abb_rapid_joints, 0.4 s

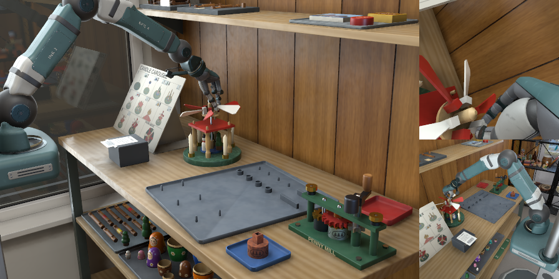R joints -4 33 91 12 -24, 727 50 204, 18 -23 -96, 92 39 8, 0, tips 15 37 124, 16 59 126, 7 45 63. Torso joints 637. Base. Camera -173 -1428 637, 48 82 -31, 86 -51 -3
MoveAbsJ [-4.3,33.0,90.9,11.6,-24.0], vmax, fine, tool0;
g_MoveTo 0.0;
Set_thumb [15.2,37.0,124.0];
Set_index [15.7,58.6,125.5];
Set_middle [6.9,45.2,62.7];
Set_torso [636.9];
Set_base [0.0,0.0,0.0];

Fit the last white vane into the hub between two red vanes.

MoveAbsJ [-4.3,33.6,91.5,10.5,-24.0], vmax, fine, tool0;
Set_thumb [16.9,49.8,119.4];
Set_index [17.8,45.8,121.2];
Set_middle [6.8,45.2,62.5];
